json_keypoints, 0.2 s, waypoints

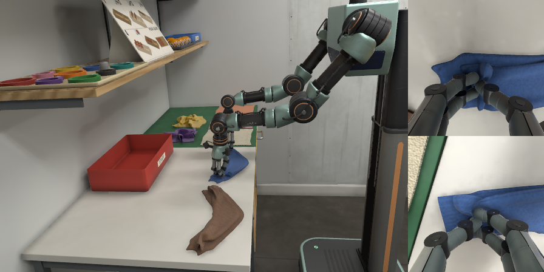R 589 -150 21, 5 18 -98, -49 86 13, 0, tips 0 0 144, 12 5 147, -12 -4 142. L 586 137 21, 5 -17 -98, -47 -87 12, 0, tips 0 7 145, 12 -4 147, -12 -2 146. Base. Camera 398 1406 630, 18 -93 -32, -98 -17 -7
{"right": {"points": [583.3, -170.7, 138.9, 594.3, -158.2, 19.7, 584.4, -141.0, 22.2], "thumb": [0.0, -0.4, 143.6], "index": [11.5, 5.1, 146.6], "middle": [-11.5, -4.0, 142.5]}, "left": {"points": [579.6, 157.1, 138.7, 581.3, 128.0, 21.9, 590.7, 145.4, 19.4], "thumb": [0.0, 7.3, 145.4], "index": [11.5, -4.2, 146.8], "middle": [-11.5, -2.5, 145.6]}, "base": [0.0, 0.0, 0.000]}

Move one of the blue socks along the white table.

{"right": {"points": [586.7, -173.0, 137.2, 600.0, -167.2, 17.0, 584.1, -139.3, 20.9], "thumb": [0.0, -20.3, 145.4], "index": [11.5, 20.4, 146.4], "middle": [-11.5, 14.6, 145.4]}, "left": {"points": [581.8, 159.5, 137.1, 579.1, 125.8, 20.6, 595.5, 156.2, 16.6], "thumb": [0.0, 21.4, 145.4], "index": [11.5, -20.4, 146.8], "middle": [-11.5, -20.6, 146.6]}, "base": [-0.3, -0.6, 0.000]}
